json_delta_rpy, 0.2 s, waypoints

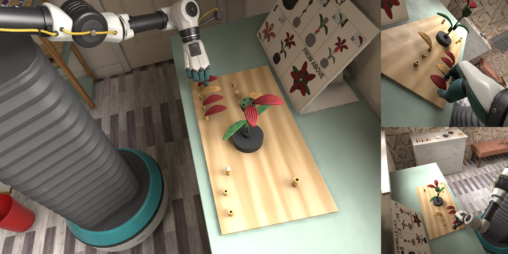R 536 -262 51, -3 -2 -100, -40 -92 3, 12, tips 15 28 124, 15 65 125, 7 44 71, -10 41 62, -22 39 57. Base. Camera 201 -842 712, 23 55 -80, 81 -57 -16

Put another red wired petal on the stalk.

{"arm": {"position": {"x": 0.3, "y": -0.4, "z": 14.4}, "grip": 0.00, "thumb": {"thumb_x": 0.1, "thumb_y": 3.1, "thumb_z": -1.1}, "index": {"index_x": 0.1, "index_y": -2.3, "index_z": -0.5}, "middle": {"middle_x": -0.1, "middle_y": -0.1, "middle_z": 0.4}, "ring": {"ring_x": -0.1, "ring_y": 0.2, "ring_z": -0.1}, "little": {"little_x": 0.3, "little_y": -0.1, "little_z": 0.4}}}
